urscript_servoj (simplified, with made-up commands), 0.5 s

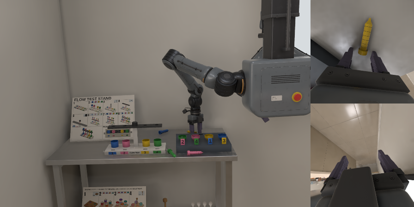R joints 127 -20 -108 117 -72 46 135, 214 -22 145, -11 -57 -81, 98 -18 0, 94. L joints -51 132 20 120 -45 4 1, 389 350 18, -1 0 -100, 55 -83 0, 53. Torso joints 397. Camera -1440 618 606, 98 -1 -20, -2 -100 -5
right: servoj([2.2172, -0.3552, -1.8879, 2.0345, -1.2632, 0.8080, 2.3477])
right: rq_move(0)
left: servoj([-0.8971, 2.3002, 0.3490, 2.0970, -0.7879, 0.0748, 0.0227])
left: rq_move(110)
set_torso([0.397])

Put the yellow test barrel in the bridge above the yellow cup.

left: servoj([-0.9114, 2.3025, 0.3497, 2.0898, -0.7794, 0.0672, 0.0210])
left: rq_move(202)
